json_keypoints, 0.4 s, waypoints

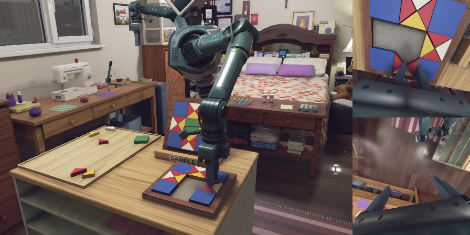R 343 -330 380, 0 0 -100, 0 100 0, 110. L 57 711 41, 0 0 -100, -50 -87 0, 27. Base. Camera 181 1415 461, -3 -95 -31, -100 4 -3
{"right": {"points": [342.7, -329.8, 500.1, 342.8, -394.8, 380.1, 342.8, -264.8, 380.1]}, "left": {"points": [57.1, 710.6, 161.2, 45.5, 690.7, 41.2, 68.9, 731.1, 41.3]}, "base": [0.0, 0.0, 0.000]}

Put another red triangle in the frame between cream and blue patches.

{"right": {"points": [343.1, -329.8, 500.3, 343.1, -394.8, 380.3, 343.1, -264.8, 380.3]}, "left": {"points": [56.9, 711.8, 160.4, 41.6, 684.3, 40.5, 72.5, 737.8, 40.2]}}
